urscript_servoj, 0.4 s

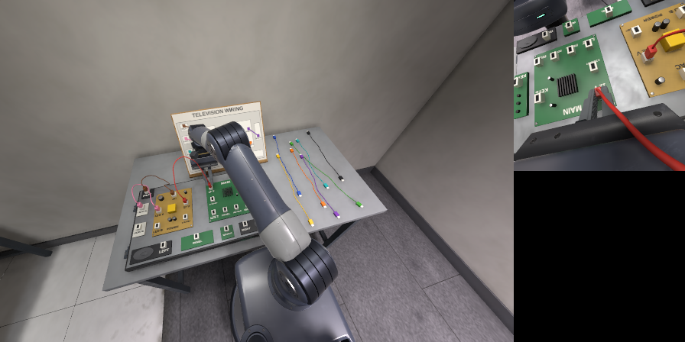R joints -21 70 43 14 105 -160, 505 226 85, -65 1 -76, 1 100 0, 11. Torso joints 502. Base. Head -15 51. Camera 15 134 722, 61 -16 -78, -26 -97 0
servoj([-0.3621, 1.2164, 0.7476, 0.2501, 1.8384, -2.7858])
rq_move(230)
set_torso([0.502])
set_base([0.000, 0.000, 0.0000])
set_head([-0.2622, 0.8886])

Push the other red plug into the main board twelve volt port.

servoj([-0.3652, 1.2280, 0.7696, 0.2460, 1.8039, -2.7903])
rq_move(254)
set_torso([0.501])
set_base([0.000, 0.000, 0.0005])
set_head([-0.2609, 0.8885])
